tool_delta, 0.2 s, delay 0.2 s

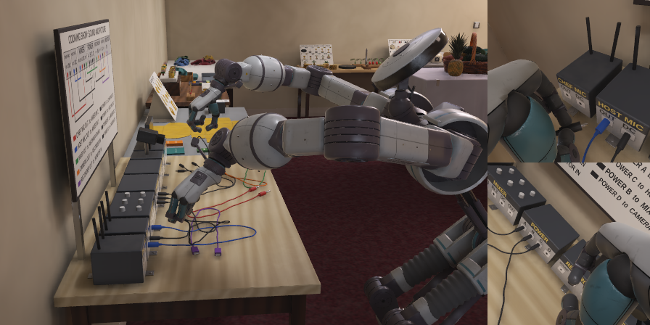R -154 473 1885, 0 100 0, -89 0 -45, 5, tips 24 40 133, 27 77 135, 9 54 92. L -186 586 1314, -33 93 15, 42 0 91, 0, tips 24 -44 133, 27 -68 136, 9 -56 79. Base. Camera 702, 0 30 95, 100 0 0

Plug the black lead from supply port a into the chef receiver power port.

R500500500500500500501t500500500i500500500m500501499 L477465518514503467501t503480489i504519488m500500500 B500500500
